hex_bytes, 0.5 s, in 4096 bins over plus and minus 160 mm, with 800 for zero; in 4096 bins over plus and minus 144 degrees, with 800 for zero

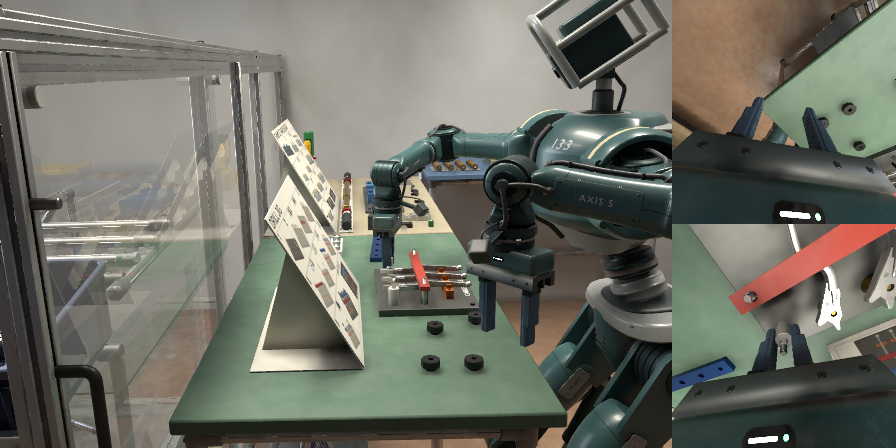R 108 448 1437, 0 100 1, -28 1 -96, 19. L 225 359 818, 0 100 0, -60 0 80, 56. Base. Camera 493, -1 24 97, 100 4 0

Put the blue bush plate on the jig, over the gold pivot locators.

7FE8008057FD8068007C98008008008008008007DD800800800
